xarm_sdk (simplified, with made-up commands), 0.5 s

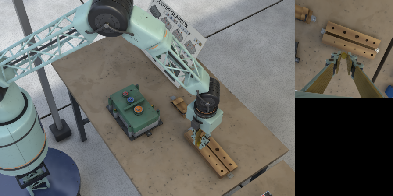R 663 -560 112, 1 -2 -100, 19 -98 2, 18. Camera 6 -1146 1547, 33 50 -80, 84 -55 0
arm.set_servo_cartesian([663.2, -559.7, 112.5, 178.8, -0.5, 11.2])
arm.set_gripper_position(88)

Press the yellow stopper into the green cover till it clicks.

arm.set_servo_cartesian([638.1, -433.1, 122.8, 180.1, 0.3, 8.1])
arm.set_gripper_position(2)
